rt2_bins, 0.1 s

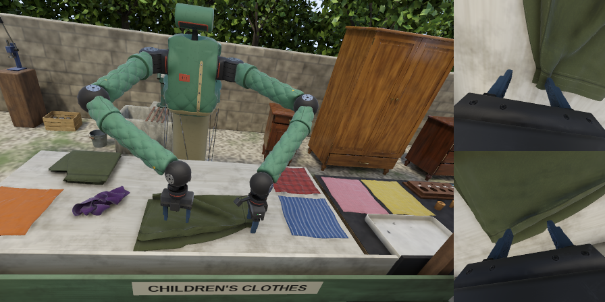R 917 0 893, -1 0 -100, 11 99 0, 71. L 889 306 846, 0 0 -100, -100 -3 0, 68. Base. Camera 1568 56 1565, -86 13 -48, 8 99 12

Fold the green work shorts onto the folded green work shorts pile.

0 127 130 128 128 128 134 91 128 128 132 128 128 128 97 128 128 128
